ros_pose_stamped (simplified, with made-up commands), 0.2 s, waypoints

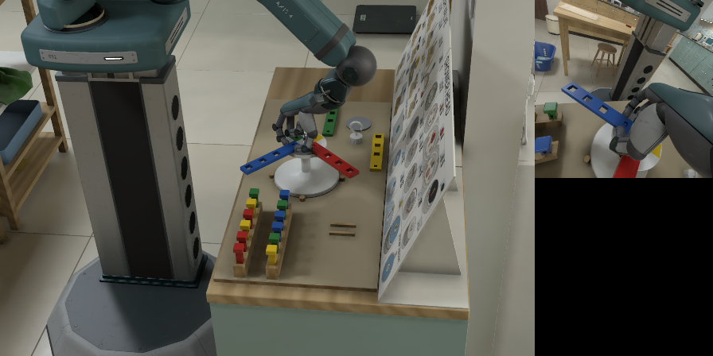R 206 470 98, 29 -16 -94, -62 -78 -5, 10, tips 17 29 107, 19 63 108, 7 45 63. Base. Camera 1602 710 1061, -79 -17 -59, -16 98 -6
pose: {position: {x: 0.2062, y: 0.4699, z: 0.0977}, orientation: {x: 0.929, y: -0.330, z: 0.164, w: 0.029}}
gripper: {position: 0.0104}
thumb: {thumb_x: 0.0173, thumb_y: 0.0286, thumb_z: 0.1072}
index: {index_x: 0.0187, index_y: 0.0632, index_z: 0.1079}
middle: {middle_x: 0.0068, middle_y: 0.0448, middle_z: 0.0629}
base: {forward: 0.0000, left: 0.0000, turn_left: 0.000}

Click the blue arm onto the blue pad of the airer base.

pose: {position: {x: 0.2067, y: 0.4694, z: 0.0993}, orientation: {x: 0.930, y: -0.329, z: 0.164, w: 0.029}}
gripper: {position: 0.0119}
thumb: {thumb_x: 0.0173, thumb_y: 0.0266, thumb_z: 0.1072}
index: {index_x: 0.0187, index_y: 0.0652, index_z: 0.1079}
middle: {middle_x: 0.0068, middle_y: 0.0443, middle_z: 0.0632}
base: {forward: -0.0001, left: 0.0000, turn_left: 0.000}
